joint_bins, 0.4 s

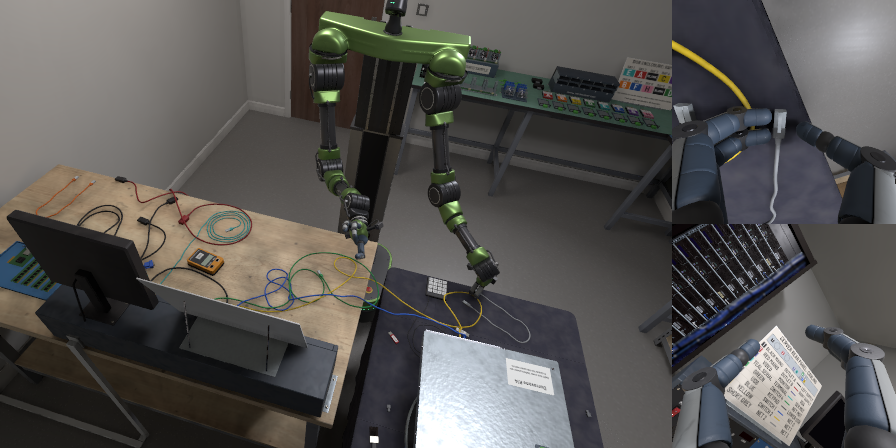R joints -30 16 96 -20 -35 45, 721 53 1229, 91 1 42, -37 -48 80, 63, tips 0 -36 146, 12 32 147, -12 57 146. L joints 39 23 54 -40 -94 -66, 410 582 783, -4 3 -100, -86 51 5, 24, tips 0 21 129, 12 -20 130, -12 -20 131. Torso joints 704. Base. Camera 1524 115 2107, -70 -11 -70, -24 97 8

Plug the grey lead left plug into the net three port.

128 128 127 128 128 128 128 128 128 128 128 128 128 128 128 128 128 129 126 128 129 129 37 128 125 128 128 131 129 128 131 129 128 128 128 128
